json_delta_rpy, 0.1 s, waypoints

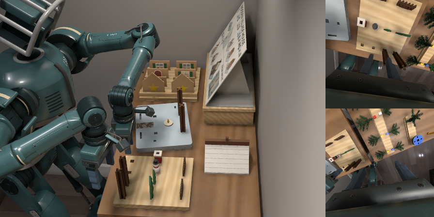R 423 -323 328, 0 0 -100, 0 -100 0, 84. L 373 -49 177, 1 1 -100, 22 -97 -1, 36. Base. Camera 902 -1099 1202, -28 75 -60, 95 31 -6

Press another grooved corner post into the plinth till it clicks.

{"right": {"position": {"x": 0.4, "y": 0.5, "z": 0.4}}, "left": {"position": {"x": -6.0, "y": -19.4, "z": -1.0}, "rotation": {"roll": -0.1, "pitch": 0.1, "yaw": 1.4}}, "base": {"forward": 0.5, "left": -0.2, "turn_left": 0.0}}
